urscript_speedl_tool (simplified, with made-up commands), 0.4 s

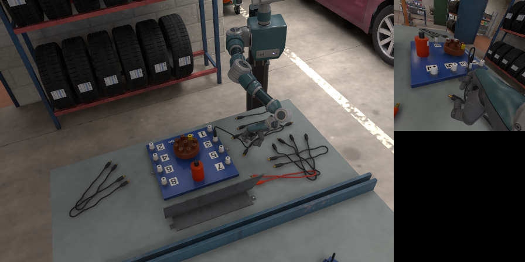R 152 1235 1201, -30 90 -33, -90 -15 41, 14, tips 17 27 107, 17 67 108, 6 44 74, -10 40 66, -21 39 59. Base. Camera 1283, -6 68 73, 100 9 0

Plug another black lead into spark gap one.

speedl(in_tool([-0.022, 0.042, 0.077, 0.18, -0.16, 0.35]), a=5)
rq_move(218)
set_thumb([0.000, 0.000, 0.000])
set_index([0.000, 0.000, 0.000])
set_middle([0.000, 0.000, 0.000])
set_ring([0.000, 0.000, 0.000])
set_little([0.000, 0.000, 0.000])
set_base([0.000, 0.000, 0.000])
